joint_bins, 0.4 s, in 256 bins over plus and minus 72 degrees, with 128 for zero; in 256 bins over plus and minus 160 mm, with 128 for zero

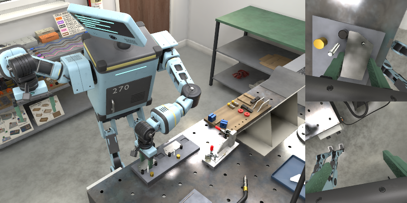R joints 26 122 13 98 126 -103 14, 336 -482 426, 0 0 -100, 0 -100 0, 110. L joints 93 -2 -93 77 76 -85 1, 443 -84 32, 0 0 -100, -98 -19 0, 50. Torso joints 470. Base. Camera 1329 -505 1125, -71 37 -59, 48 88 -2

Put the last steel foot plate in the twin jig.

128 128 128 128 128 128 128 255 128 128 128 128 128 128 128 139 128 128 128 128
